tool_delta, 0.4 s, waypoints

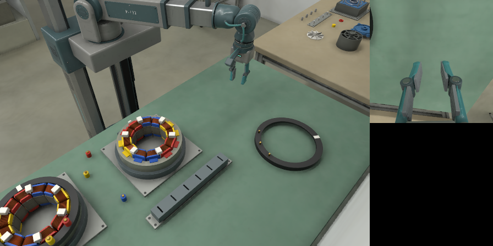R 189 645 838, 0 100 0, -85 0 53, 32. Base. Camera 767, -1 73 69, 100 1 0

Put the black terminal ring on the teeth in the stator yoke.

R582368534500500507500 B500500500
